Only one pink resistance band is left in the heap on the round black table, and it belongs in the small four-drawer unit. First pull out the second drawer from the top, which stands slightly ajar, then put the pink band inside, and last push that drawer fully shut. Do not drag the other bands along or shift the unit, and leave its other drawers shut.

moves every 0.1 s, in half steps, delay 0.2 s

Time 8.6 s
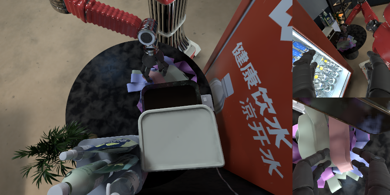C574 R489673324506595468413489452057t518464646i518536647m482536647r482464646e412592370 L597555426445557439450536579126t518574647i518426647m482426647r482574647e640587510

hold
Rt500501500i500498500m500498500r500502500
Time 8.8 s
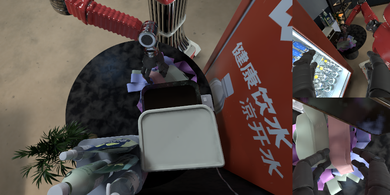C574 R490674324506595468413489452057t518464646i518536647m482536647r482464646e413592369 L597555426445557439450536579126t518574647i518426647m482426647r482574647e640587510

Rt500505500i500495500m500495500r500505500
hold
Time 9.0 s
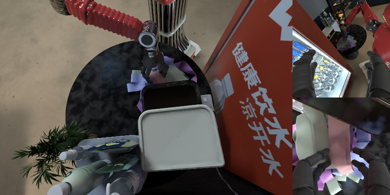C574 R489674324506595468413489452057t518464646i518536647m482536647r482464646e413592369 L597555426445557439450536579126t518574647i518426647m482426647r482574647e640586510

Rt500505500i500495500m500495500r500505500
Rt500505500i500495500m500495500r500505500
